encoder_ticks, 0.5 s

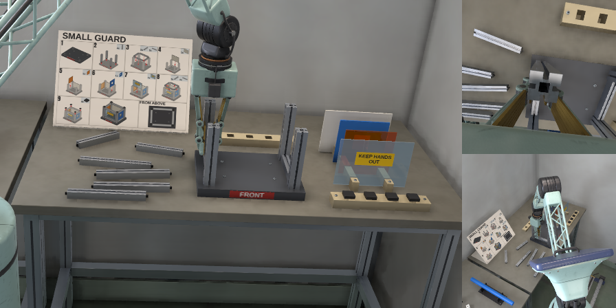R joints 46 44 102 0 34 -45, 573 -559 75, -1 0 -100, -1 -100 0, 19. Torso joints 161. Base. Camera -1126 -400 888, 89 -12 -44, -9 -99 9
2569,2543,3214,2044,2437,1535,19,161,0,0,2048

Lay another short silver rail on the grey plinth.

2568,2554,3219,2043,2418,1536,0,161,0,0,2048
